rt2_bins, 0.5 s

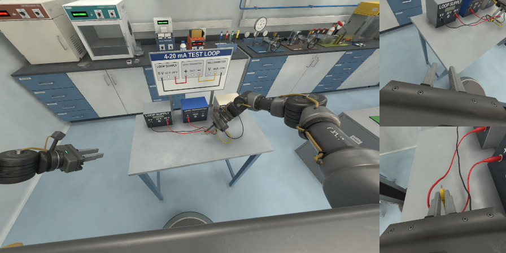R 584 -153 62, -18 73 -66, 98 22 -3, 11. L 430 362 171, 54 -46 -71, -65 -76 0, 30. Head -5 49. Camera 128 -7 658, 65 -6 -76, -9 -100 0

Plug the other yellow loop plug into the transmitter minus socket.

0 138 129 130 130 136 58 255 128 128 128 128 128 128 186 128 128
